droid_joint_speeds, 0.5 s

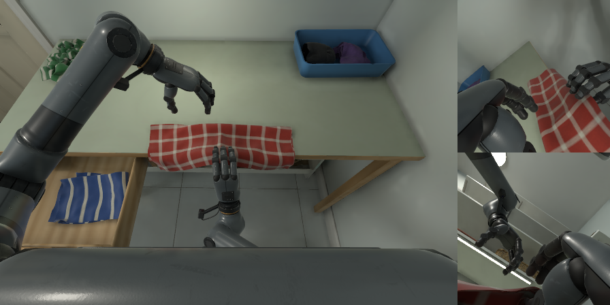R joints -9 8 -59 83 30 81 -50, 408 27 851, 98 9 16, -16 -1 99, 30, tips 17 23 124, 26 69 125, 6 68 125, -15 69 121. L joints 30 44 -21 118 84 -86 -32, 495 102 950, -1 -3 -100, -5 100 -3, 72, tips 17 -2 124, 28 -91 125, 6 -91 125, -17 -92 121. Torso joints 633. Base. Head 0 60. Camera 117 0 1371, 50 0 -87, 0 -100 0

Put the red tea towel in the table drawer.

[-0.01, 0.01, 0.01, 0.07, -0.01, -0.05, -0.02, 0.84, 0.002, 0.015, -0.004, -0.001, -0.013, -0.002, 0.000, -0.013, -0.002, 0.000, -0.019, -0.002, 0.06, -0.06, -0.10, -0.03, -0.06, 0.01, 0.02, 0.25, 0.000, 0.000, 0.000, 0.000, 0.000, 0.000, 0.000, 0.000, 0.000, 0.000, 0.000, 0.000, 0.000, 0.000, 0.000, 0.000, 0.00, 0.00]
